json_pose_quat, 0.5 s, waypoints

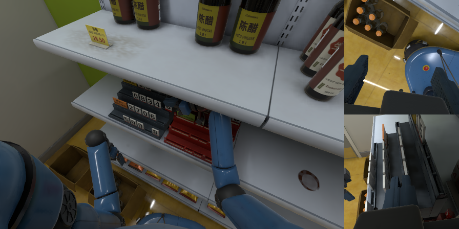R 549 136 1076, 26 85 -45, 96 -27 5, 4. L 350 386 785, 0 -1 -100, 7 -100 1, 94. Base. Head 13 51. Camera 105 18 1556, 62 14 -78, 22 -98 0
{"right": {"position": [0.549, 0.136, 1.076], "rotation": [0.298, -0.670, -0.527, -0.429], "gripper": 0.004}, "left": {"position": [0.350, 0.386, 0.785], "rotation": [0.003, 0.999, 0.034, 0.001], "gripper": 0.094}, "base": [0.000, 0.000, 0.000], "head": [0.221, 0.886]}

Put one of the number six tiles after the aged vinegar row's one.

{"right": {"position": [0.495, 0.003, 1.073], "rotation": [0.304, -0.665, -0.528, -0.431], "gripper": 0.000}, "left": {"position": [0.349, 0.386, 0.786]}}
